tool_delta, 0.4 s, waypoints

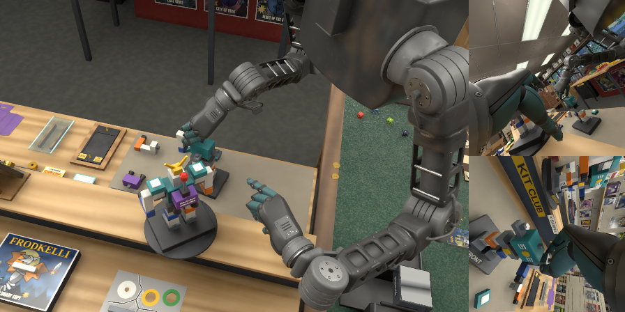R -81 807 776, -61 74 26, -39 0 -92, 10, tips 14 29 124, 15 63 126, 7 45 63, -11 43 56. L 94 737 506, -40 64 65, 35 76 -54, 72, tips 15 12 123, 15 -106 124, 6 -43 75, -10 -40 67. Base. Camera 979, 4 75 66, 100 -6 0

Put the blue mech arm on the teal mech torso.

R503500504500500500490t504517495i502483495m500500500r500500500 L500500500t500500500i500500500m500500499r500500500
